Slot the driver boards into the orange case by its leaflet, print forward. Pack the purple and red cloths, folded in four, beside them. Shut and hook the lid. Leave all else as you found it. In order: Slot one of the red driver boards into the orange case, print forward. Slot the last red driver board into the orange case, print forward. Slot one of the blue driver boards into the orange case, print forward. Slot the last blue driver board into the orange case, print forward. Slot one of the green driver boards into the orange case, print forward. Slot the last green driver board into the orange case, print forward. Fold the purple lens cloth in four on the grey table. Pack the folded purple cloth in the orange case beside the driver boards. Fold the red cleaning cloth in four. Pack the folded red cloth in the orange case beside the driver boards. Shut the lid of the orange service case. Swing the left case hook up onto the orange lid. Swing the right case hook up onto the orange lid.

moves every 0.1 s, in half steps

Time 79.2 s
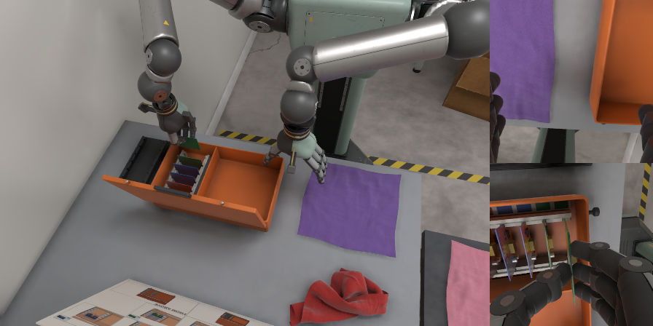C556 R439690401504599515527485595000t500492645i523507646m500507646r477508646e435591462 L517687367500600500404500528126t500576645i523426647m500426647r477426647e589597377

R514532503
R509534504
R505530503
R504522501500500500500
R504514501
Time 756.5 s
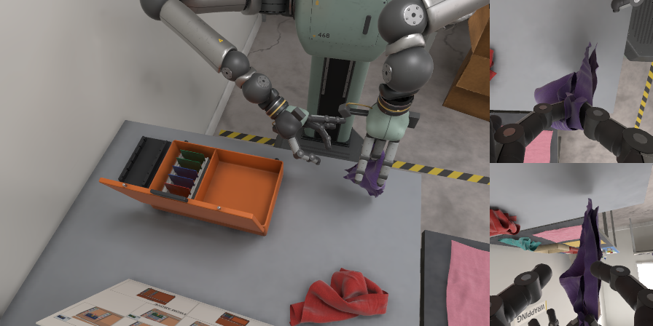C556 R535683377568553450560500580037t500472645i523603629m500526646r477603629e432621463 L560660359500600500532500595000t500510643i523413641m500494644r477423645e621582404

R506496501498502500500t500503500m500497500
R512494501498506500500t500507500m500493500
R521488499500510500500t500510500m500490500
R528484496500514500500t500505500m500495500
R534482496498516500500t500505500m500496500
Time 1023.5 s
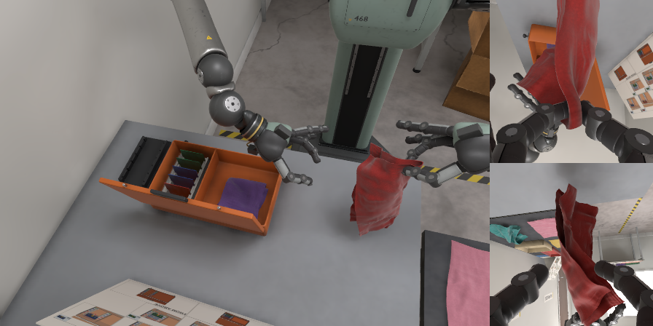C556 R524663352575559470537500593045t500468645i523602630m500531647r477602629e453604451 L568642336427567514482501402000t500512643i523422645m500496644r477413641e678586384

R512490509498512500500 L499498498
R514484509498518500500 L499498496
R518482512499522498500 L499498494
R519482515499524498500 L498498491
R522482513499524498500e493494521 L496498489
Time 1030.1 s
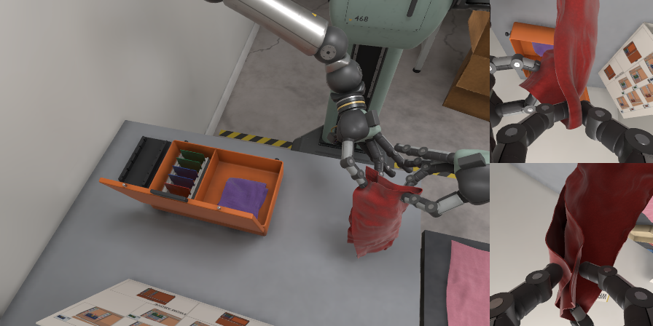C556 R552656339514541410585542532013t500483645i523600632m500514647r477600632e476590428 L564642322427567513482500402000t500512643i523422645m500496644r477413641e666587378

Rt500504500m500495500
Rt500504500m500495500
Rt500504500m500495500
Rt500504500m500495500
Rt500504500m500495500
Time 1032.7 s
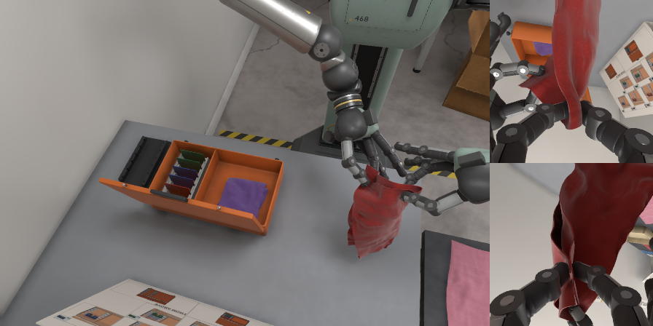C556 R551655339519543412582542538000t500491646i523579645m500506648r477580644e472590431 L564641322427567514481500402000t500512643i523422645m500496644r477413641e666587378

R484484507506484499500i500499500r500499500e470498534 L492490508
R484482507508482500500r500498501 L492488508499502498500
R484482507508482500500i500499500 L491486510499502498500
R482480506508482500500 L491486510497502497500
R482482508510480500500 L491488510497504495500
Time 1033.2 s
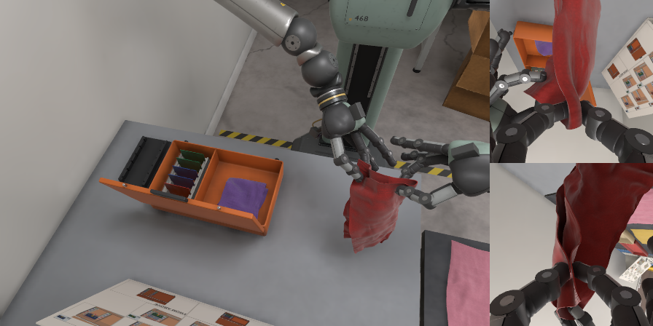C556 R547651341532550419575538554000t500491646i523577645m500506648r477578645e464590441 L561638324429569514480499402000t500512643i523422645m500496644r477413641e664584379

R480480508513480499500 L491490512
R480480508514480501500 L489488514497502495500
R480480508514482501500 L489486514497502495500
R479478510514482501500 L489486514497502495500
R479478510514482503500 L490488516497502495500
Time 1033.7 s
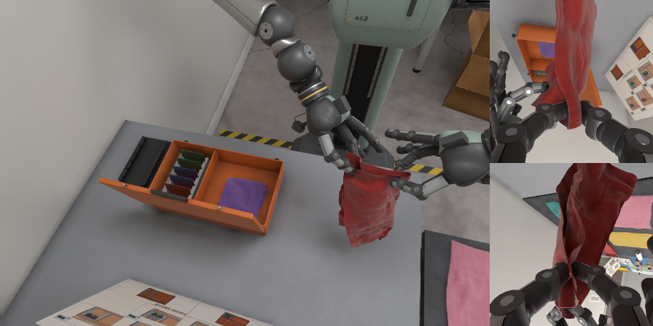C556 R541646343545559433564531570000t500491645i523577645m500506648r477578645e460589448 L558636327433573514477498403000t500512643i523422645m500496644r477413641e660581380

R477478509514482503500 L488488516497502493500
R477480509515482506500 L488488516497502493500
R477478509515484506500 L488488518497502493500
R479480510515486506500e515476497 L487490520496502493500
R479480512515486506500 L487490520496502493500
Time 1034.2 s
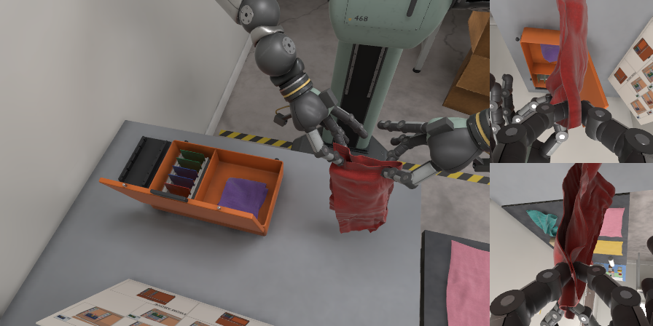C556 R535641345552569450551523583000t500492645i523577645m500506648r477578645e461585450 L555633330438577513475497403000t500512643i523422645m500496644r477413641e656576382

R479480512515486508500 L487490522496502493500
R477480511515488508500 L487492522496502493500e475480511
R477482511514488509500 L485492521496502491500
R479480512512490509500 L485492521496502491500
R481480512512490509500 L485492521496500491500
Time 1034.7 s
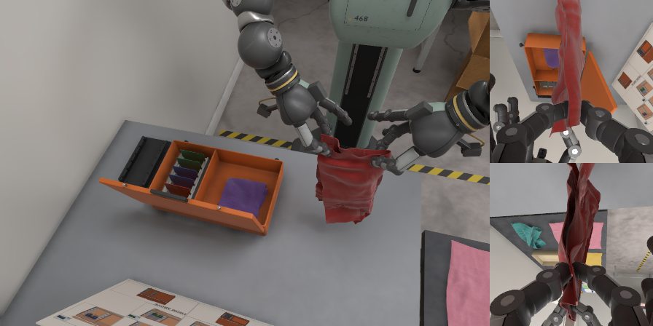C556 R528636348551579465540514591000t500492645i523577645m500506648r477578645e466578449 L550631336444582511473495404000t500512643i523422645m500496644r477413641e650570385

R480482514512492511500 L487494522496500491500
R481484512512492511500 L486496524496502491500
R483484512510494511500 L487496522496502493500
R483486512508494510500 L487496522497500493500
R485486511508494510500 L487496520498500491500
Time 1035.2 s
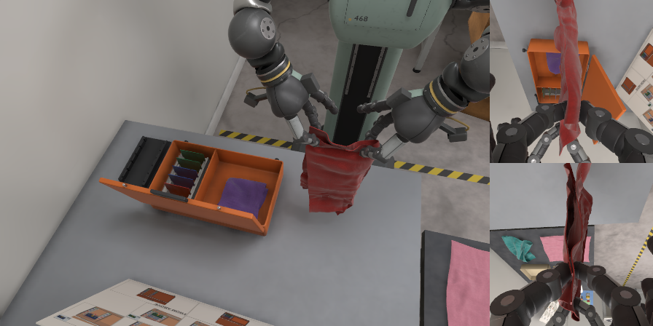C556 R523632351546586476532509594000t500492645i523577645m500506648r477578645e473572447 L546631341451587509473494404000t500512643i523422645m500496644r477413641e644566388

R487488511506496510500 L487496520496500491500
R488486509504496509500 L488496518496500493500
R488488509504496507500 L490498516497500495500
R492492506503498505500 L495498511
hold
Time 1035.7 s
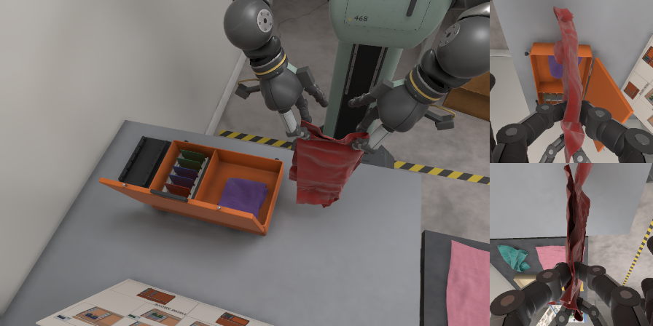C556 R519630353541590482529507596000t500492645i523577645m500506648r477578645e478567447 L543630344456590506472493404000t500512643i523422645m500496644r477413641e639564391

hold
hold
hold
R503498503
hold
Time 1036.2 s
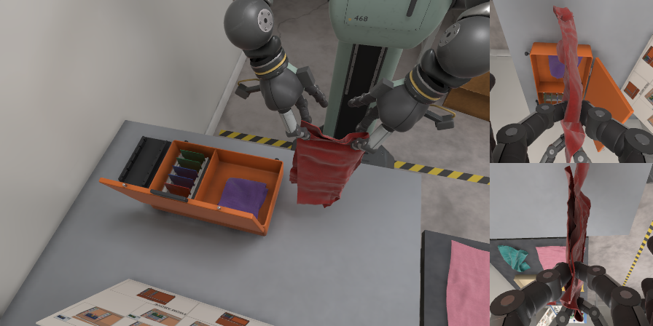C556 R519630353540590482529507596000t500492645i523577645m500506648r477578645e478567447 L543630344456590506472493404000t500512643i523422645m500496644r477413641e639564391

R503500503
hold
hold
hold
hold
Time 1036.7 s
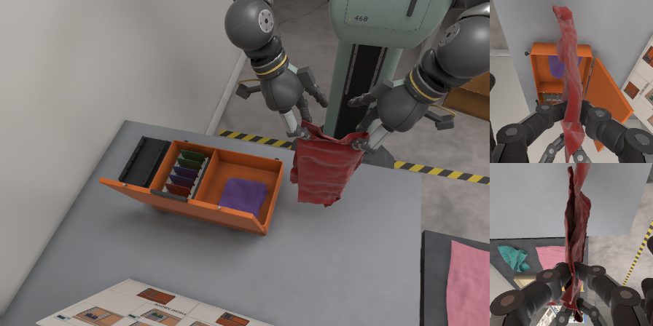C556 R519630353540590482529507596000t500492645i523577645m500506648r477578645e478567447 L543630344456590506472493404000t500512643i523422645m500496644r477413641e639564391

hold
hold
hold
hold
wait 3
B500498500
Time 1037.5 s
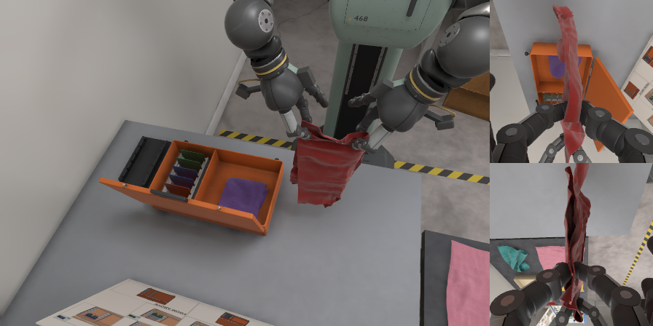C556 R519630353540590482529507596000t500492645i523577645m500506648r477578645e478567447 L543630344456590506472493404000t500512643i523422645m500496644r477413641e639564391

B502490500
B505478500
B508465500
B511454500
B512445500
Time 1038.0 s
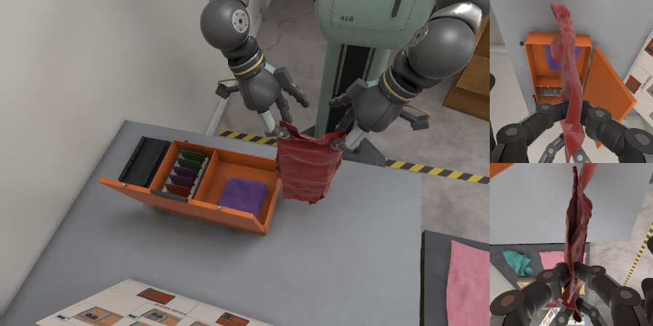C556 R506630354540590482529507596000t500492645i523577645m500506648r477578645e464567448 L530630345456589506472493404000t500512643i523422645m500496644r477413641e625564392

B513440499
B514438499
B514440500
B513444500
R504498501 B511452500
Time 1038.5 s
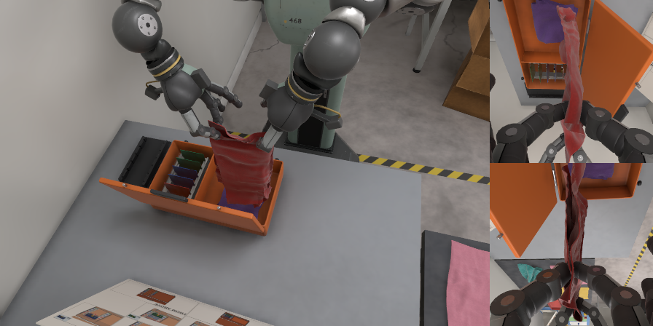C556 R471630357541590482529507596000t500492645i523577645m500506648r477578645e431567450 L495630348456590506472493404000t500512643i523422645m500496644r477413641e592564394

L508498502500500500500 B509461500
B506472500
B503485499
hold
hold
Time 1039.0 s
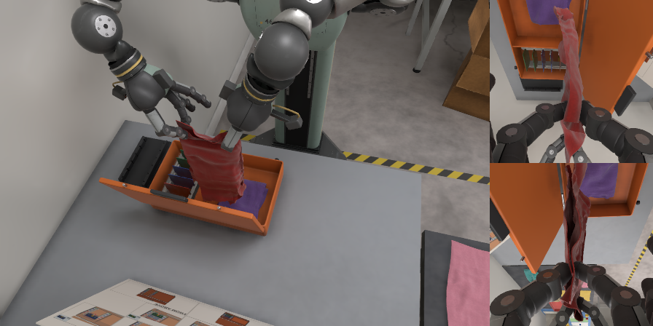C556 R458630358541589481529507595000t500492645i523577645m500506648r477578645e418567451 L482630349457590507472493404000t500512643i523422645m500496644r477413641e579564395

hold
hold
hold
hold
hold
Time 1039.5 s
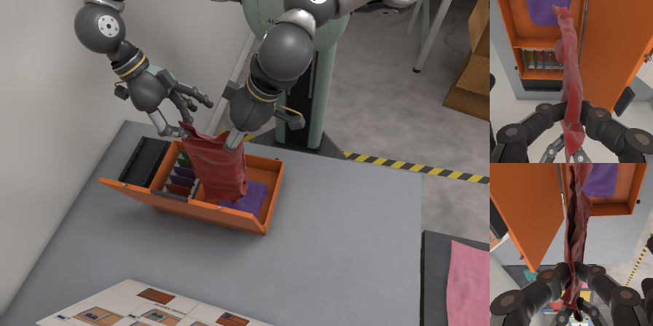C556 R459630358540590482529507596000t500492645i523577645m500506648r477578645e418567451 L482630349456590507472493404000t500512643i523422645m500496644r477413641e579564395

hold
hold
hold
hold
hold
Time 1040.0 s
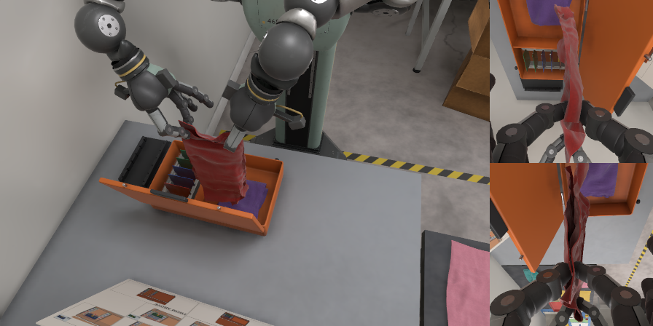C556 R459630358540590482529507596000t500492645i523577645m500506648r477578645e418567451 L483630349456590507472493404000t500512643i523422645m500496644r477413641e579564395

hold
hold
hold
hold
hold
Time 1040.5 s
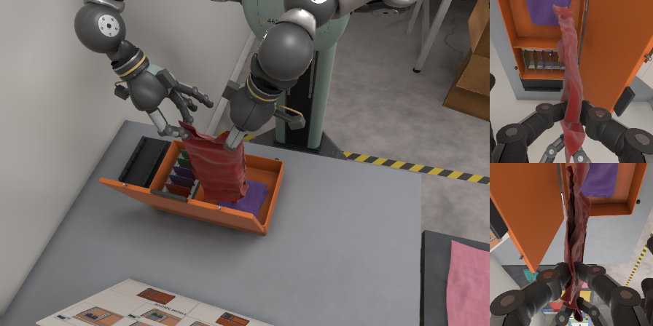C556 R459630358540590482529507596000t500492645i523577645m500506648r477578645e418567451 L483630349456590507472493404000t500512643i523422645m500496644r477413641e579564395

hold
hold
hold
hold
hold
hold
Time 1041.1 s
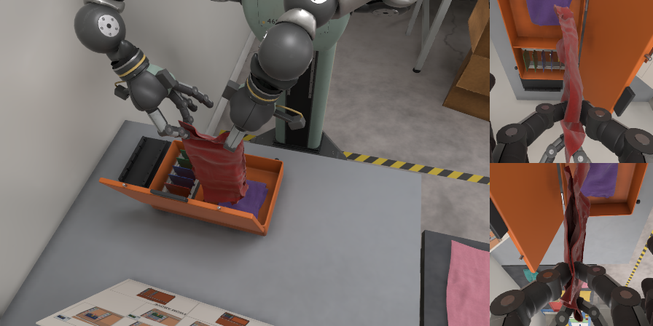C556 R459630358540590482529507596000t500492645i523577645m500506648r477578645e418567451 L483630349456590507472493404000t500512643i523422645m500496644r477413641e579564395

R504508501 L504508501
R507520497 L506516499
R509528496 L509522498
R509528496 L511524496
R511532498500500502500 L511528498499500498500
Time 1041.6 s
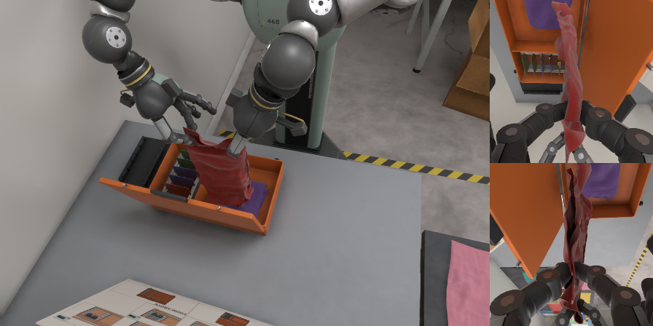C556 R460635357540590482529507596000t500492645i523577645m500506648r477578645e417569449 L484635348456590507472493404000t500512643i523422645m500496644r477413641e580565394

R508534500 L510530500
R508536500501500502500 L508532500499498498500
R508538500501500502500 L506536499
R506542499501500504500 L506540501499500498500
R503544503501500504500 L505542503499500496500
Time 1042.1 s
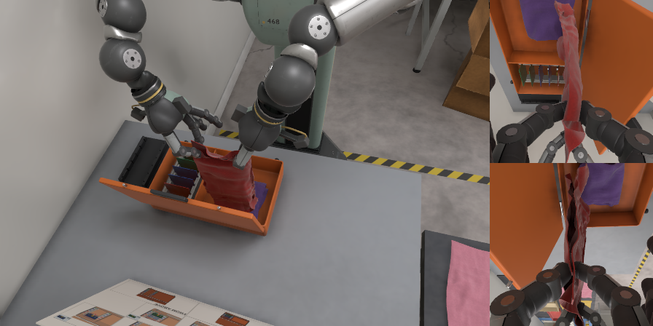C556 R462646356538591482529507596000t500492645i523577645m500506648r477578645e416573446 L486645348458591505472493404000t500512643i523422645m500496644r477413641e580568391

R504546507501500506500e494524480 L503544507499500494500
R505544514503500507500e494524482 L503546513497500493500
R509538523504500507500 L507540522500500492500
R513536532507500506500 L511534531502500492500
R514532536509500504500 L512532538504500493500
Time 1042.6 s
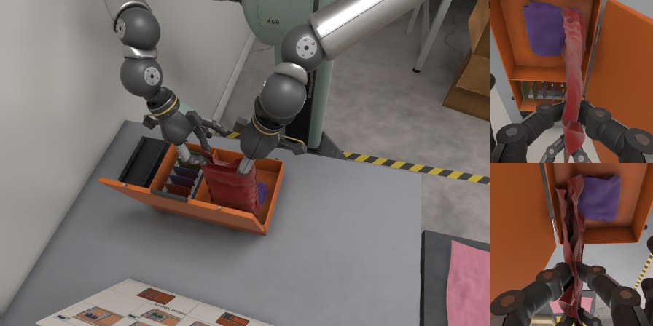C556 R463658360533593486528505596000t500492645i523577645m500506648r477578645e414577444 L487657352464593505472495404000t500512643i523422645m500496644r477413641e578570389

R514532538510500502500 L513532540506500491500
R514532538510500502500 L512532538508500492500
R512534538512500501500 L512534538510500494500e491508494
R512534536512500501500 L512534536510500494500
R514536536510500500500 L514534536508500494500
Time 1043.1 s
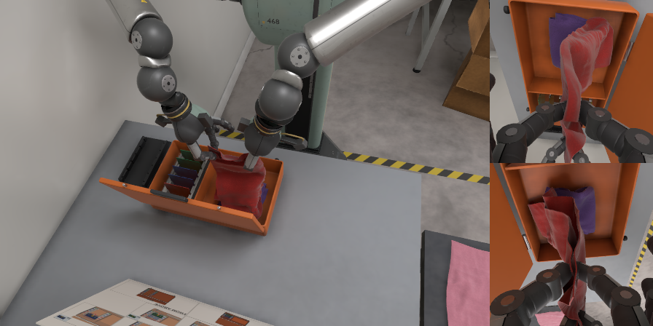C556 R466667370531595495528496596000t500492645i523577645m500506648r477578645e413580443 L490666362471595512472504404000t500512643i523422645m500496644r477413641e577572388

R514534536510500500500 L512534538508500494500
R512532536510500500500 L512532536508500494500
R512532536510500502500 L510532535508502494500
R511532533508500502500 L511532533507502496500
R511530533508498500500e502508492 L511530533505500495500
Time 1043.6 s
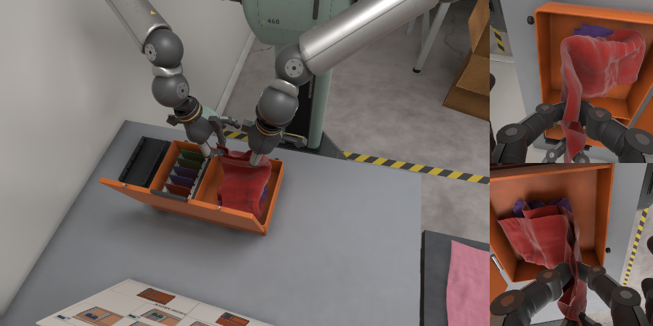C556 R469677379530595503528488595000t500492645i523577645m500506648r477578645e411583442 L492675371476595519472512405000t500512643i523422645m500496644r477413641e576575386

R511528531506498499500 L512528529505500495500
R512526529506500501500 L512526529505500497500
R510524527506500501500 L510524527505500497500
R508524527506500501500 L508524527
R507522524504500499500 L507522524502500499500
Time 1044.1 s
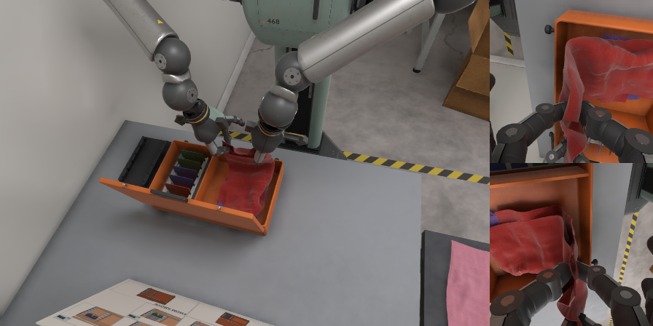C556 R471684387530595509528483594000t500492645i523577645m500506648r477578645e411585440 L494683378479595523472517405000t500512643i523422645m500496644r477413641e576578384

R507518522 L508518520502500499500
R508514518502500500500 L508514518502500499500
R506508512 L506508512502500499500
R503502505502500500500
hold
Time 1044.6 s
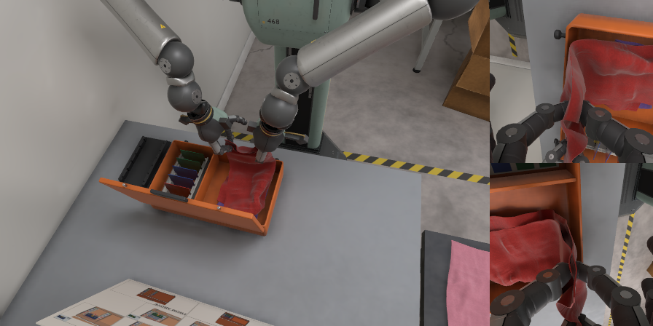C556 R472688390530595510528481594000t500492645i523577645m500506648r477578645e410587440 L495686382480595525473519406000t500512643i523422645m500496644r477413641e576580383

hold
hold
hold
R500498502
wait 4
R499500494 L499500494
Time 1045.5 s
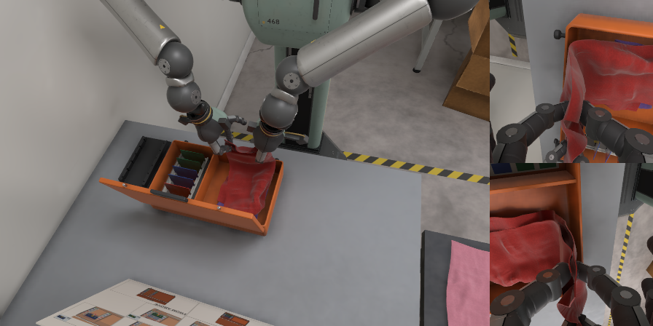C556 R472688390530595510528481594000t500492645i523577645m500506648r477578645e410587440 L495686382480595525473519406000t500512643i523422645m500496644r477413641e576580383

R497500487501500502500 L497502487500502498500
R494502480503500503500 L496504483501502496500
R495502478 L494504480
R495504478501498502500e509518478 L493504476500500498500
R493504478 L493506476e484522490
